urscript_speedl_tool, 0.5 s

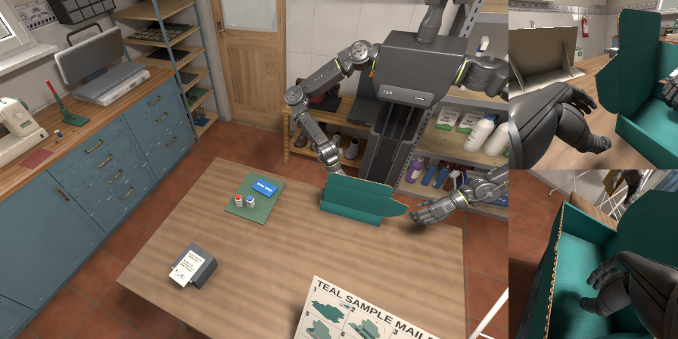R 303 926 745, 3 100 2, 57 0 -82, 21, tips 13 22 104, 18 56 105, 3 57 105, -10 57 102, -23 59 92. L 512 836 561, -47 77 43, 73 7 68, 48, tips 12 -9 105, 18 -70 105, 3 -70 105, -11 -71 102, -23 -72 92. Base. Camera 1832, -6 71 70, 100 9 0

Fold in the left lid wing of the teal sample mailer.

speedl(in_tool([-0.006, 0.006, 0.067, 0.01, -0.02, -0.04]), a=5) # right
rq_move(187) # right
set_thumb([0.000, 0.000, 0.000]) # right
set_index([0.000, 0.000, 0.000]) # right
set_middle([0.000, 0.000, 0.000]) # right
set_ring([0.000, 0.000, 0.000]) # right
set_little([0.000, 0.000, 0.000]) # right
speedl(in_tool([-0.024, -0.113, -0.009, 0.18, 0.29, -0.31]), a=5) # left
rq_move(103) # left
set_thumb([0.000, 0.000, 0.000]) # left
set_index([0.000, 0.000, 0.000]) # left
set_middle([0.000, 0.000, 0.000]) # left
set_ring([0.000, 0.000, 0.000]) # left
set_little([0.000, 0.000, 0.000]) # left
set_base([0.000, 0.000, 0.000])
